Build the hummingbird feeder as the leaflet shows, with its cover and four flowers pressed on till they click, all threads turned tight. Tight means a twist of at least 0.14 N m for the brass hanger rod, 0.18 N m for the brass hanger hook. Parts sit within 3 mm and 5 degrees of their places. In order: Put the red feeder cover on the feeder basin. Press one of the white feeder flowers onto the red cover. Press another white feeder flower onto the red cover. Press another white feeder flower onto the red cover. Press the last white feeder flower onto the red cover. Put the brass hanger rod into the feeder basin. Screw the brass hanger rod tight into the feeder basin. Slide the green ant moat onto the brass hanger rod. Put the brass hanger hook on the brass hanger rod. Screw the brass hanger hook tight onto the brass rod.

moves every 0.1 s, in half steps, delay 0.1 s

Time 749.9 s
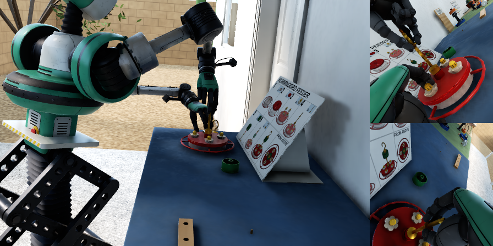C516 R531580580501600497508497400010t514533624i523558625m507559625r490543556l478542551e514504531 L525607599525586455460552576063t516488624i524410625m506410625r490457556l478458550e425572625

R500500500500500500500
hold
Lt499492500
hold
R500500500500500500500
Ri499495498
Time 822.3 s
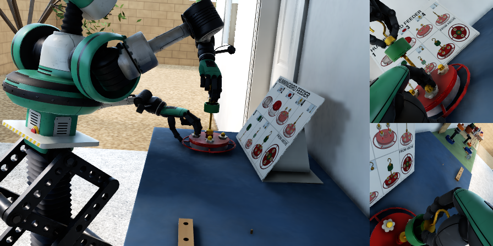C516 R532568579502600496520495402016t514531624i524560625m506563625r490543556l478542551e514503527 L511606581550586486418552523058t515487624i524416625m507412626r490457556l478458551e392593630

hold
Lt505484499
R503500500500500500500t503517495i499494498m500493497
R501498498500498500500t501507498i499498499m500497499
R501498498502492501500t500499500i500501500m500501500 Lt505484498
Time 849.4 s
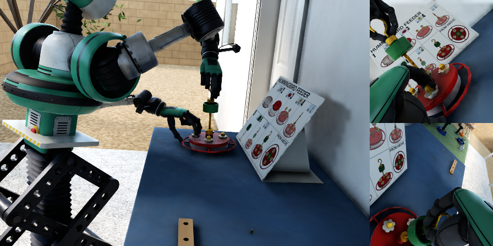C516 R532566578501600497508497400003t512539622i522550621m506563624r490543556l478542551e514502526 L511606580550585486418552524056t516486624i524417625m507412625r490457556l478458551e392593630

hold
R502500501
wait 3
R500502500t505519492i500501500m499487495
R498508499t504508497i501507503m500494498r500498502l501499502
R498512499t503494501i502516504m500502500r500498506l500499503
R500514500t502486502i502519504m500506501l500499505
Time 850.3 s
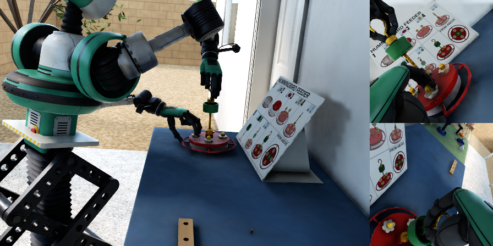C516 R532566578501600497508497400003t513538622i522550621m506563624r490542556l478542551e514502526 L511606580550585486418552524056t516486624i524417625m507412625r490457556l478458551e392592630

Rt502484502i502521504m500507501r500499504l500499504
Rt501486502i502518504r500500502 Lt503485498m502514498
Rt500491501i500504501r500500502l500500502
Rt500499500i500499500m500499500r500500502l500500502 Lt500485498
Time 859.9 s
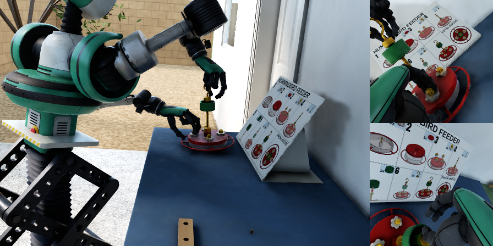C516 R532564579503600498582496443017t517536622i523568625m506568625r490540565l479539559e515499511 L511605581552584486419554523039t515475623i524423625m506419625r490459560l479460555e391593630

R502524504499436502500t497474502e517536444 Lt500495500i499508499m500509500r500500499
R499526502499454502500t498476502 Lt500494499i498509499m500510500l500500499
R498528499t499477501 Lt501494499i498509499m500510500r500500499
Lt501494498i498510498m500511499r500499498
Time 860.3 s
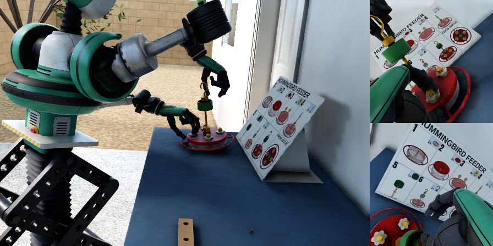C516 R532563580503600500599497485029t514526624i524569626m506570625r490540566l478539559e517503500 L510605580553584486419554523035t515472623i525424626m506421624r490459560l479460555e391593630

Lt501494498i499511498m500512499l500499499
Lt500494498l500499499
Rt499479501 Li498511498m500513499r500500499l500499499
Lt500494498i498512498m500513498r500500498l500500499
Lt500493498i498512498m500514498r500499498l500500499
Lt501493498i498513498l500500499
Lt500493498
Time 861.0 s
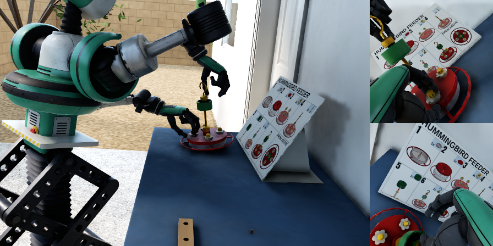C516 R532563580503600501599497490031t514524624i524569626m506570625r490540566l478539559e517504499 L511604580553584486420555523025t516465621i524427626m506423625r490457557l478459552e391593630

Rt500493502i500495500m500496500 Li498513497m500514497
Rt500505501i500489500m500490500 Lt500492498m500515497l501499499
R500530497498502499500t501509501i500494500m500489500
Rt500509500i500493500m500494500
R503526497497502497500t500503500m500497499 Lr499500499
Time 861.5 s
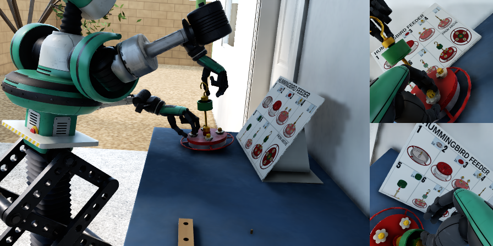C516 R532564580502600501599498489015t515531624i524561626m506561626r490540566l478539559e517504499 L511604580553584486419555523024t516464621i525427626m506423625r490457556l478458551e391593630

R503510500500506497500t499500499i500496499m500497499
R501506498500518497500t499499500i500499499m500499500
R501504498500544497500
R503504500498562499500t499499501
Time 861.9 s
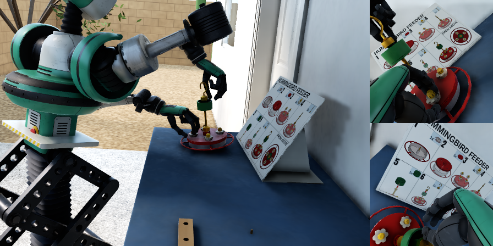C516 R532566580503600500598497482006t516536624i524557625m506557625r490540566l478539559e518504502 L511604580552584486419554523024t516465622i525428626m506424625r490457556l478458551e391593630

R503504503498562499500
R503504503498556499500t498497501e493492550
R502502501500548500500 Li498513497
R502502501500538500500t497495501
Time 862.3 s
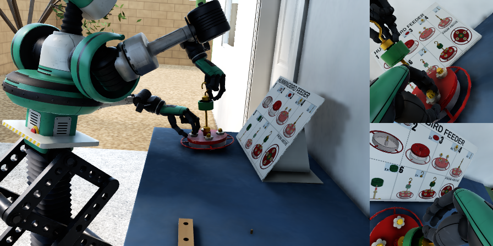C516 R532567580503600498581497442004t516539624i524558625m506558625r490540566l478539559e517502513 L511604581552584486419554523024t516465622i524428626m505424625r490457556l478458551e391593630

R502502501499522502500t498495501
R502502501t498494501
Rt498494502
Rt498494502
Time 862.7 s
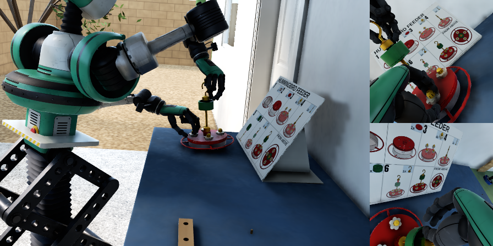C516 R532566579502600498569497428005t515538624i524558625m506558625r490540566l478539559e517502517 L511604581552584486419554523024t516465622i524428626m505424625r490457556l478458551e391593630

Rt498493502r500501500
Rt498487501i500506500m500506500
Rt498480500i500511500m500511500
Rt498479499m500510500
Rt497482499
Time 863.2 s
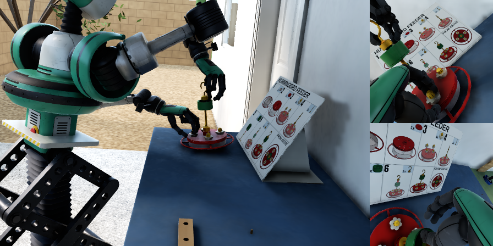C516 R532566580502600498569497428024t516527625i524566625m506566625r490541566l478539559e517502517 L511604581552584485419554523024t516465622i524428625m505424625r490457556l478458551e391593630

hold
Rr500499500
Rt498499500
Rt498502500
Rt498505500
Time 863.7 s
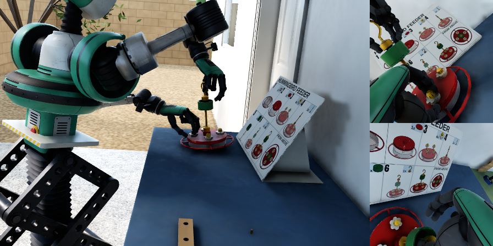C516 R532567580502600498569497428040t515514624i524569625m506569625r490540566l478539559e517503517 L511604581552584486419554523024t516465622i524428625m505424625r490457556l478458551e391593630

Rt498506500
Rt497508500
R503500500t497508500
Rt497509500
Rt497510499
Rt497511499
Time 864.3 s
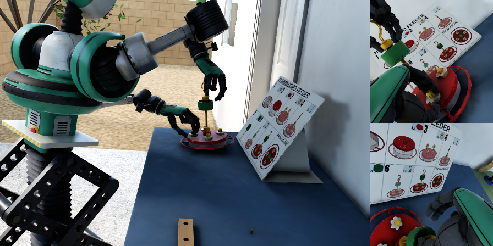C516 R532566580502600498570497428036t516519625i524569625m506569625r490540567l478539559e517503517 L511604581552584485419554523024t516465622i524428625m505424625r490457556l478458551e391593630

Rt497511498
Rt496511498
hold
Rr500499498
hold
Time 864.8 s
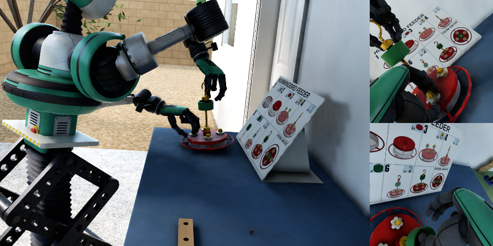C516 R532566580502600498570497428029t517525625i524569625m506569625r490541567l478539559e517503517 L511604580552584485419554523024t515465622i524428625m505424625r490457556l478458551e391593630

R502502501t494505499
R502504501498496499500t494502499
R500504500497490500500t494500499
R498502499497468500500t494498499
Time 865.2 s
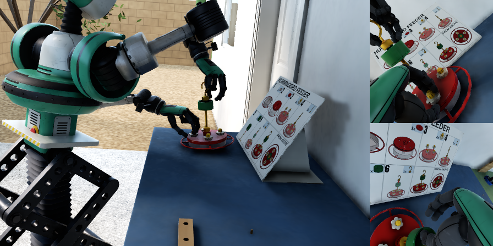C516 R532566580503600498570497429024t516530624i524569625m506569625r490540566l478539559e517502517 L511604580552584485419554523024t515465622i524428625m505424625r490457556l478458551e391593630

R498498499497442500500t493497500e501494456
R500496497500430500500t493496500
R501498496500428500500t494494501r500500501
R501500496499430502500t494495501
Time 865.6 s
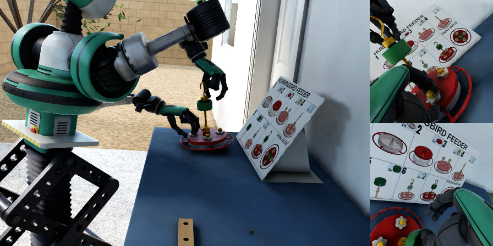C516 R532566579504600498590496458025t515529623i524569625m506569625r490540565l478539559e517502509 L511604580552584485419554523023t515465622i525429625m506424625r490457556l478458551e391593630

R501502498499430502500t494494501 Li498512497
R500506503500432500500e510542431 Lt502496499i498510498m500513498
R502510504500438500500t494493500 Lt502502501i498507499m500511499r500500501l500501501
R502510501500460500500 Lt501506501i498506499m499509499r500501503l500501502
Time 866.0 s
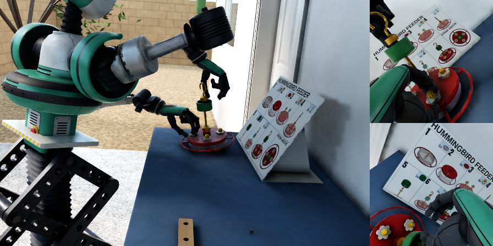C516 R532565579504600500600496507026t515528624i524569625m506569625r490540566l478539559e519508494 L511604579553584485420555524023t514464621i525429625m507423625r490457556l478458551e392593630

Rt494491501 Lt501506502i498506499m499510499r500501504l501502503
Lr500501503l501501503
Rt494491501 Lr500501502
Lr500501502l500500502
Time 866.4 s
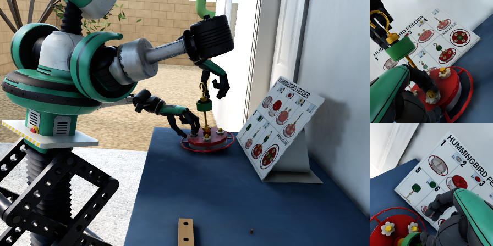C516 R532566580504600501597496523027t515527624i524569625m506569625r490540566l478539559e519511489 L511604579553584485420555524028t515469623i525429626m507422625r490458559l478460553e391593630

Rt494490501
R501510498499498502500t494489501
hold
Rt494489500
Rt496494501m500499500
Rt499503500i500494500m500493500
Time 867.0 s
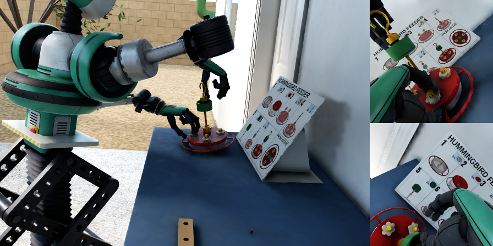C516 R532566580504600501597496524028t515526624i524569625m506569625r490540566l478539559e519512489 L511604579553584485420555524029t515470623i525429626m507422625r490459561l478460556e391593630

R500510500500500500500t500509500i500489500m500489500
Rt500504500m500495500
R500506500500502500500t500503500i500495500m500495500
R500504500500504500500i499500500
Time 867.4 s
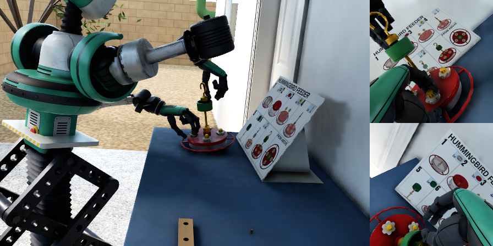C516 R532566580504600501597496523014t515533624i524562625m506561626r490540566l478539559e519512489 L511604580553584485420555524030t515470623i525428626m507422625r490459561l478460556e391593630

R502504501498510499500t500508498i499497499m500494498r500501498l501500499
R502504501498530499500t501517494i499492497m500491496r500500497l501500497
R502504501501556498500t501518493i499490497m499491496r500500497
R502504501501564498500t498493502i501503501m500504501r500500499l500500499e496472565 Lt500499500l501500500
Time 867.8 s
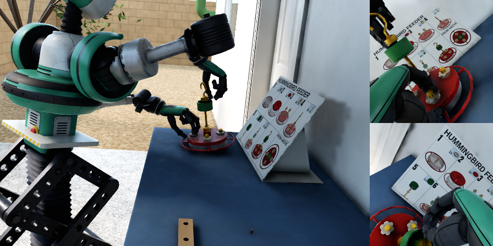C516 R532567579503600499599497512000t517542622i523556624m506555624r490540564l479539558e519510493 L511604580553584485420555523029t515470623i525428626m507422625r490459561l478460556e391593630

R502504501498558499500t498488504i501503501r500500502l500500502 Lt501497499i498507499m500511498r500500499
R503500503498552499500t498486504i500503501m501505502l500500502 Lt501496499i498508499l501500499
R502500504501546498500t499490503l500500502 Lt501496499i498509499m500512498r500499498
R500502503500530500500t499492502m500500501r500501501 Lt500496499m500513498l500500499
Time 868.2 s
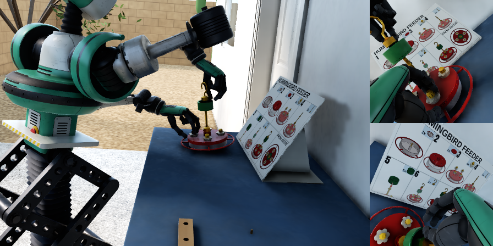C516 R532567579503600498596496474004t515538624i524557625m506557624r490540564l479539558e519506505 L511604580553584485420555523028t515468623i525428625m506423626r490459561l479460556e391593630

R499502502498512499500 Lt500496498i498510498l500499499
Lt500495498i498511498m500514497r500499499l500499499
Rt498493501 Lt500495499r500499498l500499498
R502504501499500502500 Lt500495499i498512498m500515497
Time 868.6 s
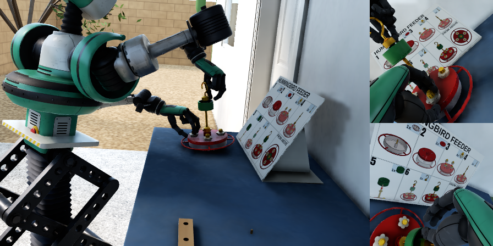C516 R532566580504600498590495456007t516536625i523558625m506558625r490540566l479539559e519505509 L511604580553584485419555523024t516465622i525429626m506423626r490458559l478459554e391593630

R502502501500500500500 Lt501494498i498512497r500500498
Lt501493497i498513497m500516496l500500499
R502502501t497495501 Lt501492497r500499499
Lr500499499l500500499
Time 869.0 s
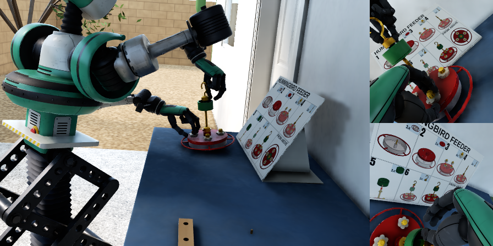C516 R532566579504600498590495456009t515534625i523558625m506558625r490540566l479539559e519505509 L511604580553584485419555523022t516464621i525429626m506424626r490458557l478459552e391593630

Rt497494501i500502500m500502500 Li498513497
Rt498487500i500507500m500508500 Lr500500499
R499504502499500502500t498482500i500511500m500511500
Rt498481499
Rt498483500
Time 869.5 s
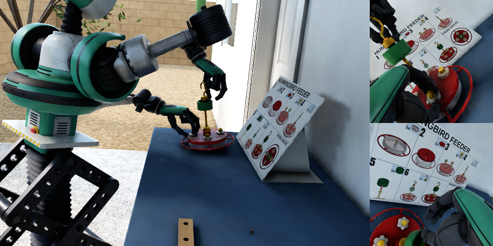C516 R532566579504600498590495456020t515530624i523564625m506565625r490540566l479539559e519505509 L511604580553584485419555523022t516464622i525429625m506424626r490457556l478459551e391593630

Rt498486500
hold
Rt499490501
hold
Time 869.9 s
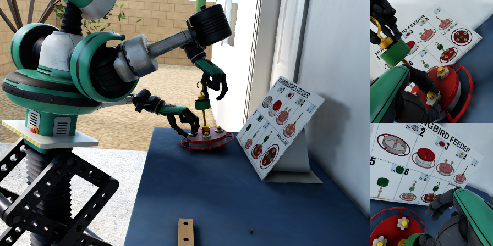C516 R532566579504600498590496456033t515521623i523569625m506569626r490540566l479539559e519505509 L511604580553583485420555523022t516465622i525431625m506426625r490457556l478459551e391593630

Rt499492501
Rt498493501
Rt498494501
Rt498494501
Rt498495501
hold
Rt498495501
Rt497495501
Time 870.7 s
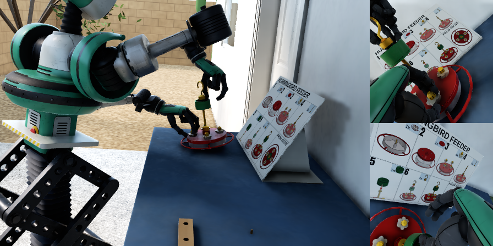C516 R532566579504600498590496456032t516522624i523569625m506569626r490540566l479539559e519505509 L511604580553584485420555523022t517465622i525430625m506426625r490457556l478459551e391593630

Lt500491497
hold
hold
Rt498494501
hold
hold
Rt497494501
hold
hold
Rt498494500
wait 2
Rt498494500
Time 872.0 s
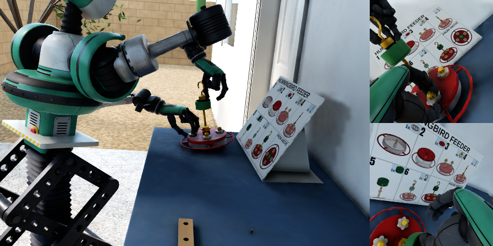C516 R532566579504600498590496456030t515525625i523569625m506569626r490540566l479539559e519505509 L511604580553584485419555523022t516465622i525430625m506425625r490457556l478459551e391593630

hold
Rt498494500
hold
hold
hold
hold
hold
hold
hold
hold
Rt498493501
hold
hold
hold
Rt499494500
hold
hold
hold
Rt498494501
hold
hold
hold
hold
hold
hold
hold
hold
Rt497494501
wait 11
Rt498493501
hold
hold
Rt498494500
hold
hold
hold
hold
hold
hold
Rt499493500
hold
hold
Rt498494501
hold
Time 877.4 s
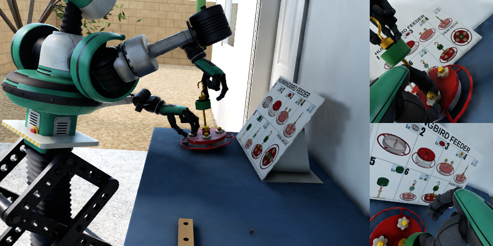C516 R532566579504600498590495456030t515524624i523569625m506569626r490540566l479539559e519505509 L511604580553584485419555523022t516465622i525430625m506425625r490457556l478459551e391593630

hold
hold
hold
hold
hold
Rt497494501
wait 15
Rt498494500
hold
hold
hold
R504502501500500500500
hold
Rt498494501
hold
Rt498491501i500503500m500503500
Rt499485500i500508500m500508500 L502526504t500501501i498503500m500507499r500500502l501500501
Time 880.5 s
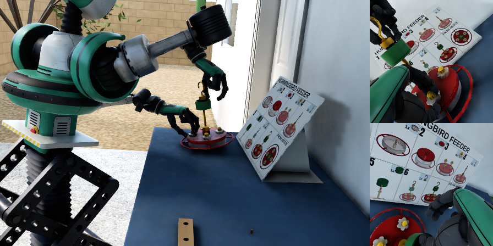C516 R532566579504600498589495455031t515523624i523569625m506569626r490540566l479539559e519505509 L511604580553584485419555523022t516465622i525430625m506425625r490457556l478459551e391593630

R500504503500498503500t499484500 L502520504t499522504i500486502m500490501r500503503l501501504
R503504503t499485500 L503514503t499537503i501473501m500477500r500502508l501502507
R507504501t498487500 L503508503t499537501i501470500m501474500r500501505l500501504
R513506501 L506498500i499481498m500479499r500500503
